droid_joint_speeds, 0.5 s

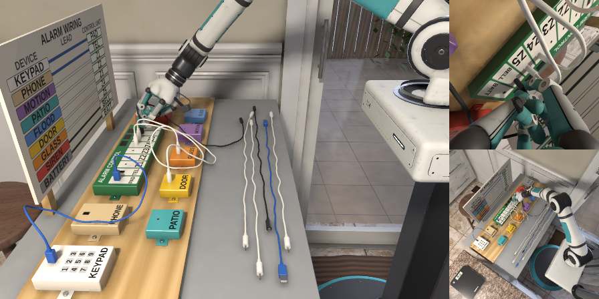R joints 30 55 81 67 36 -81, 752 -240 919, 61 27 -74, 79 -15 59, 21, tips 0 32 88, 13 -4 146, -4 -9 127, -9 11 146, 17 4 104. Torso joints 734. Base. Camera 462 738 1377, 4 -87 -49, -100 -4 -1

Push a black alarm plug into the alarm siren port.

[0.03, -0.10, 0.10, 0.00, 0.00, 0.00, 0.84, 0.000, 0.000, 0.000, 0.000, 0.000, 0.000, 0.000, 0.000, 0.000, 0.000, 0.000, 0.000, 0.000, 0.000, 0.000, 0.000, 0.000, 0.000, 0.000]
